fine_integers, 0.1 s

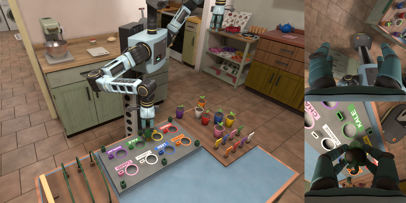R 303 -525 138, 1 1 -100, -51 86 1, 30, tips 19 -22 131, 19 24 131, -19 24 131, -19 -23 131. L 415 185 464, 0 0 -100, 0 -100 0, 112, tips 19 66 131, 19 -66 131, -19 -66 131, -19 66 131. Base. Camera 630 -1118 753, -38 73 -57, 89 46 1
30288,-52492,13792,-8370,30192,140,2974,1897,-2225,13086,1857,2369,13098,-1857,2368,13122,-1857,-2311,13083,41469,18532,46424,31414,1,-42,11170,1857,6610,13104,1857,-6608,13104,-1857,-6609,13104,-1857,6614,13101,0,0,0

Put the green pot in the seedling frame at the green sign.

27901,-56182,10999,-8391,30290,-4,1500,1864,-1339,12900,1857,1074,12739,-1857,893,12749,-1857,-1023,12728,41451,18567,46431,31413,0,-11,11170,1857,6610,13104,1857,-6608,13104,-1857,-6608,13104,-1857,6614,13101,-2,1,0
